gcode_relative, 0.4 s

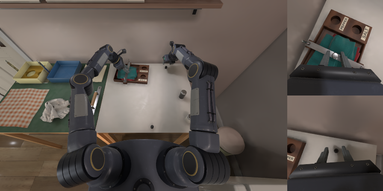R 788 -191 64, 48 13 -87, 26 -96 0, 44. L 720 130 47, 12 -49 -86, -97 -25 1, 34. Base. Head 0 57. Camera 45 0 716, 54 0 -84, 0 -100 0

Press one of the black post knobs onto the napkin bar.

T2 G91 G1 X-3.6 Y-0.9 Z22.6 A0.0 B-0.2 C-0.5 S43.9
